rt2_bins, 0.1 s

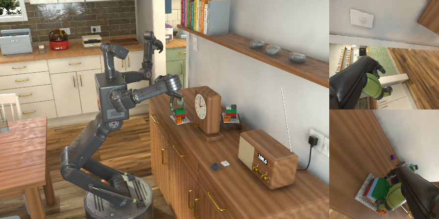R 439 -89 66, 1 -34 -94, 100 5 -1, 42, tips 14 9 125, 14 86 126, 7 45 63, -10 43 56, -22 42 51. L 481 541 302, -8 61 -79, -99 -12 1, 26, tips 15 -18 124, 15 -75 126, 7 -43 74, -10 -40 66, -22 -39 59. Base. Camera -191 -1800 888, 27 87 -41, 95 -31 -2

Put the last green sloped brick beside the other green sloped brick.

0 127 128 134 128 128 128 120 128 126 128 128 129 128 128 128 130 128 127 129 128 127 130 128 128 128 128 128 128 187 128 128 128 128 128 128 128 128 128 128 128 128 128 128 128 128 128 128
